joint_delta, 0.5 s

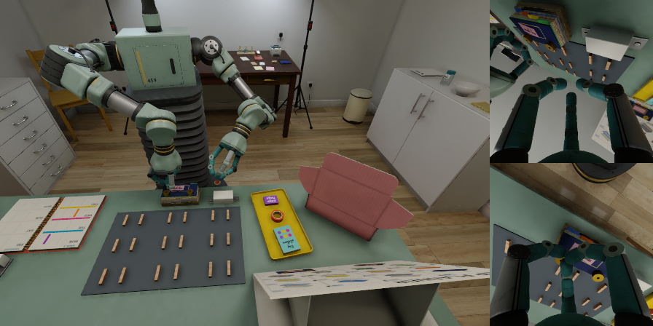R joints 103 1 -125 81 131 -76 13, 514 -8 63, -2 -10 -99, 20 97 -11, 6, tips 0 -17 133, 7 -4 121, -7 -4 121. L joints 31 36 -20 112 87 -85 -11, 560 160 120, 52 -60 -60, -7 67 -74, 18, tips 0 17 146, 15 -9 146, -15 -9 147. Torso joints 352. Base. Camera 1114 117 627, -75 18 -64, 23 97 1

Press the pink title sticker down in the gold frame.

R461491508471477498525501t500500500i486500488m514499488 L500499500500499500500499t500500500i500501500m501501500 B500500500
